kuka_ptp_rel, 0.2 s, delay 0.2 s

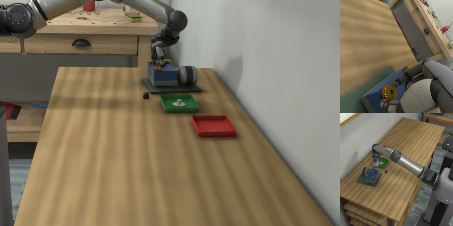R joints 154 58 -102 63 61 -99 -145, 101 -620 89, 1 0 -100, 88 47 1, 13, tips 13 22 104, 13 58 106, 6 38 53, -8 36 47. Torso joints 714. Base. Camera -1640 -605 549, 94 -4 -34, -2 -100 4

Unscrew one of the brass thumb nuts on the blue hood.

PTP_REL {A1 -2.89, A2 -6.91, A3 1.44, A4 13.08, A5 10.00, A6 12.43, A7 10.94}
GRIP(17.9)
SET_middle({middle_x 0.0, middle_y -1.1, middle_z 5.0})
SET_ring({ring_x 0.0, ring_y -0.4, ring_z 3.5})
